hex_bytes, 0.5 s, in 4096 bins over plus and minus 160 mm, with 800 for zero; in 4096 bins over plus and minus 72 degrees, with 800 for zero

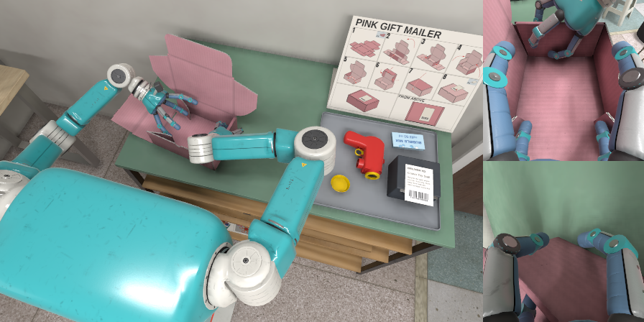R -52 862 513, 32 73 60, -83 52 -19, 46, tips 0 -30 123, 29 0 123, 0 29 123, -30 0 123. L -207 809 547, 76 51 -40, 1 -62 -78, 126, tips 0 71 123, 71 0 123, 0 -69 123, -69 0 123. Base. Camera 1723, -2 90 44, 100 2 0

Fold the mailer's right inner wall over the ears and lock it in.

800800800800800800A258008008008008008008008008008008008007496E755A8008008000068008008008008008008007E37F7800800800800800800
